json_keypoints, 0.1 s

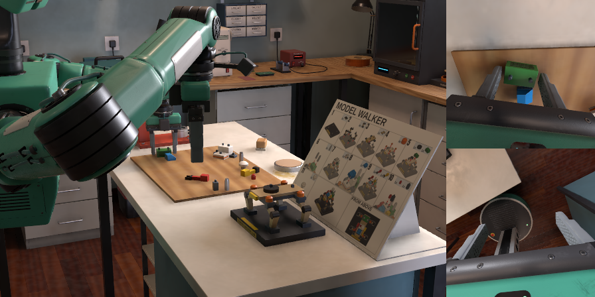R 397 -297 1111, 0 0 -100, -14 -99 0, 110. L 449 636 828, 0 -1 -100, 100 -1 0, 60. Base. Camera 215 -1369 1425, 20 94 -28, 98 -21 -1
{"right": {"points": [397.5, -297.4, 1230.9, 406.7, -232.8, 1111.1, 388.3, -361.5, 1110.8]}, "left": {"points": [449.5, 636.8, 948.3, 489.0, 635.6, 828.2, 409.2, 636.7, 828.5]}, "base": [0.0, 0.0, 0.000]}

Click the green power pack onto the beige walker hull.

{"right": {"points": [397.4, -297.4, 1231.0, 406.7, -232.6, 1111.2, 388.3, -361.3, 1110.7]}, "left": {"points": [449.2, 636.7, 948.1, 468.6, 635.8, 828.0, 428.8, 636.3, 828.1]}}
